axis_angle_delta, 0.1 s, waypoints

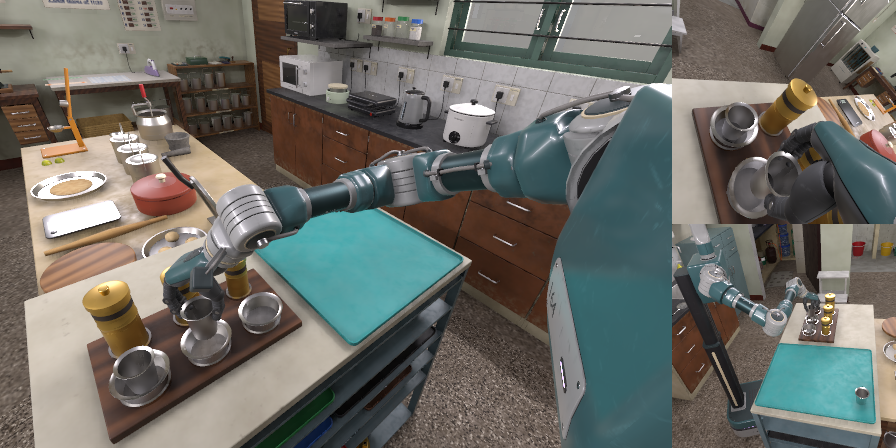R 556 -6 124, 0 1 -100, 97 26 0, 41, tips 15 18 124, 24 74 125, 6 74 125, -10 43 56, -22 41 51. Base. Camera 207 234 559, 33 -76 -56, -90 -43 5

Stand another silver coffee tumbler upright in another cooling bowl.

position: 0.1 0.1 -1.0; rotation: 0.02 -0.62 -0.78 0.5; gripper: 2.7; thumb: 0.1 1.1 -0.2; index: -0.1 -0.5 -0.1; middle: 0.1 -0.7 -0.2; ring: 0.0 0.0 0.0; little: 0.0 0.0 0.0
base: 0.0 0.0 0.0
